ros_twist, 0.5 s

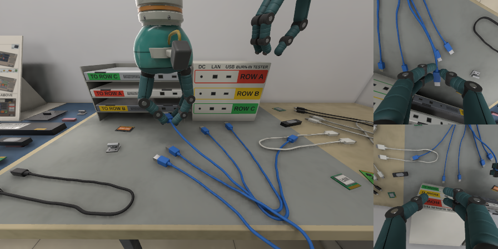R 519 -189 219, 8 7 -99, -28 96 4, 29, tips 0 -23 146, 12 22 146, -12 22 147. L 431 33 92, 11 -1 -99, -34 94 -5, 7, tips 0 16 145, 12 -7 147, -12 -11 146. Base. Head 0 29. Camera 195 0 199, 88 0 -48, 0 -100 0

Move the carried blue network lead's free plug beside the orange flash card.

right_twist: {linear: {x: 0.016, y: 0.094, z: -0.129}, angular: {x: 0.00, y: 0.00, z: -0.02}}
right_gripper: {position: 0.029}
right_thumb: {thumb_x: 0.000, thumb_y: 0.000, thumb_z: 0.000}
right_index: {index_x: 0.000, index_y: 0.000, index_z: 0.000}
right_middle: {middle_x: 0.000, middle_y: 0.000, middle_z: 0.000}
left_twist: {linear: {x: 0.000, y: 0.000, z: 0.000}, angular: {x: 0.00, y: 0.00, z: 0.00}}
left_gripper: {position: 0.000}
left_thumb: {thumb_x: 0.000, thumb_y: 0.000, thumb_z: 0.000}
left_index: {index_x: 0.000, index_y: 0.000, index_z: 0.000}
left_middle: {middle_x: 0.000, middle_y: 0.000, middle_z: 0.000}
cmd_vel: {linear: {x: 0.000, y: 0.000}, angular: {z: 0.000}}
head: {pan: 0.00, tilt: 0.00}
